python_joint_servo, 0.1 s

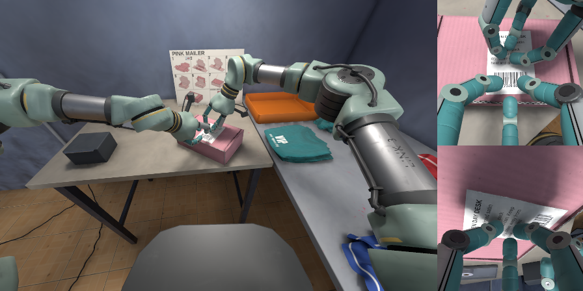R joints 107 12 -106 63 -75 82 61, 602 18 946, -1 42 -91, -76 59 28, 12, tips 0 -18 149, 10 7 147, -10 6 147. L joints 112 37 -108 123 -138 60 -5, 545 54 965, 61 -40 -68, -16 -91 39, 20, tips 0 18 147, 15 -9 147, -16 -9 147. Torso joints 248. Base. Camera 109 -2 1291, 74 -2 -67, -2 -100 0
right.servo_j([1.863, 0.215, -1.858, 1.094, -1.313, 1.425, 1.065])
right.gripper.move(0.012)
right.move_thumb(0.000, -0.018, 0.149)
right.move_index(0.010, 0.007, 0.147)
right.move_middle(-0.010, 0.006, 0.147)
left.servo_j([1.959, 0.651, -1.878, 2.149, -2.402, 1.049, -0.089])
left.gripper.move(0.020)
left.move_thumb(0.000, 0.018, 0.147)
left.move_index(0.015, -0.009, 0.147)
left.move_middle(-0.016, -0.009, 0.147)
torso.move(0.248)
base.move(0.000, 0.000, 0.000)

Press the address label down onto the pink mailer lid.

right.servo_j([1.855, 0.212, -1.860, 1.084, -1.310, 1.432, 1.055])
right.gripper.move(0.010)
right.move_thumb(0.000, -0.015, 0.148)
right.move_middle(-0.011, 0.007, 0.147)
left.servo_j([1.968, 0.635, -1.881, 2.124, -2.368, 1.048, -0.113])
left.gripper.move(0.021)
left.move_index(0.016, -0.009, 0.147)
